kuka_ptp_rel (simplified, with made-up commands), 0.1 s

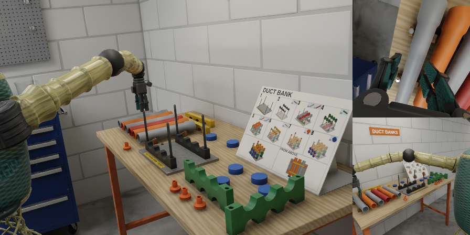R joints 106 -5 52 43 131 77 62, 965 122 104, 0 1 -100, -41 -91 0, 53. Torso joints 567. Base. Camera -336 -1294 526, 72 64 -25, 64 -76 -10

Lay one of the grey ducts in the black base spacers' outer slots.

PTP_REL {A1 -0.14, A2 0.42, A3 -0.12, A4 0.79, A5 -0.19, A6 -0.62, A7 0.18}
